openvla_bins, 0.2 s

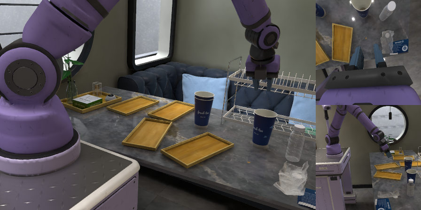R 347 -66 954, 24 74 62, 88 10 -46, 29. Camera 549, 5 -94 -34

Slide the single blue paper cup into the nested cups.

142 131 164 129 124 129 65
